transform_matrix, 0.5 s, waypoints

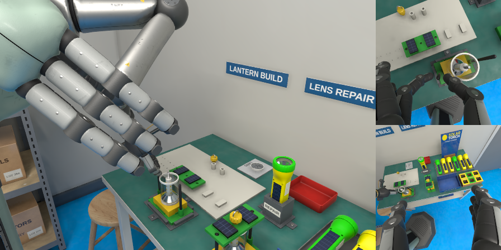R 457 -205 484, 53 43 -73, 60 -80 -3, 126, tips 0 -75 145, 23 74 147, 0 74 147, -23 74 147. L 361 237 123, 37 21 -90, 35 -93 -7, 19, tips 0 19 145, 23 -95 135, 0 -18 147, -23 -94 136. Base. Camera 569 -464 587, -14 90 -41, 99 14 -2
right matrix: 0.598 0.603 0.528 0.457 0.423 -0.797 0.431 -0.205 0.681 -0.035 -0.732 0.484; gripper: 0.126; thumb: 0.000 -0.075 0.145; index: 0.023 0.074 0.147; middle: 0.000 0.074 0.147; ring: -0.023 0.074 0.147
left matrix: 0.858 0.353 0.373 0.361 0.292 -0.933 0.212 0.237 0.423 -0.073 -0.903 0.123; gripper: 0.019; thumb: 0.000 0.019 0.145; index: 0.023 -0.095 0.135; middle: 0.000 -0.018 0.147; ring: -0.023 -0.094 0.136
base: 0.000 0.000 0.000

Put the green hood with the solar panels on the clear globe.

right matrix: 0.598 0.603 0.528 0.457 0.423 -0.797 0.431 -0.206 0.681 -0.034 -0.732 0.484
left matrix: 0.758 0.567 0.323 0.374 0.502 -0.823 0.267 0.256 0.417 -0.040 -0.908 0.140; gripper: 0.046; thumb: 0.000 0.034 0.145; index: 0.023 -0.103 0.129; middle: 0.000 -0.033 0.147; ring: -0.023 -0.100 0.132
